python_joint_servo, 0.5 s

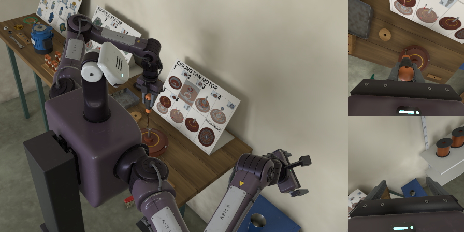R joints 81 112 -53 127 -60 -3 -39, 464 -461 426, 81 -9 -57, -34 -88 -33, 110. L joints 121 51 -124 106 -76 18 -20, 464 260 213, -3 -2 -100, 31 -95 0, 31. Torso joints 819. Base. Camera -334 -700 1266, 53 52 -67, 75 -65 9
right.servo_j([1.409, 1.959, -0.924, 2.216, -1.052, -0.057, -0.686])
right.gripper.move(0.110)
left.servo_j([2.112, 0.882, -2.159, 1.853, -1.334, 0.310, -0.352])
left.gripper.move(0.031)
torso.move(0.819)
base.move(0.000, 0.000, 0.000)

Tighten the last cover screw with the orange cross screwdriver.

right.servo_j([1.409, 1.962, -0.929, 2.218, -1.047, -0.059, -0.688])
left.servo_j([2.092, 0.912, -2.132, 1.866, -1.323, 0.281, 0.695])
left.gripper.move(0.022)
torso.move(0.820)
